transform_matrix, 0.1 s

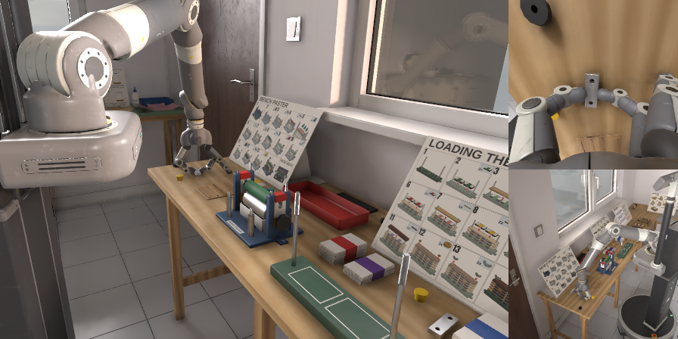R 319 589 6, 1 1 -100, 99 11 1, 15, tips 0 -22 157, 30 114 166, 0 16 160, -30 114 166. Base. Camera 236 -723 463, 21 92 -32, 98 -22 2
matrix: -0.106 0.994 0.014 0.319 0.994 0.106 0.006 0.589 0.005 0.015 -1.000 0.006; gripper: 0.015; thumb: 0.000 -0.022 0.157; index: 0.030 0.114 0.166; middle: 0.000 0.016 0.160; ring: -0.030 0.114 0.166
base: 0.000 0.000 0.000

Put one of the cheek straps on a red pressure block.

matrix: -0.108 0.994 -0.007 0.316 0.994 0.108 -0.002 0.589 -0.002 -0.007 -1.000 0.003; gripper: 0.000; thumb: 0.000 -0.014 0.153; index: 0.030 0.109 0.170; middle: 0.000 0.002 0.153; ring: -0.030 0.107 0.170
base: 0.000 0.000 0.001
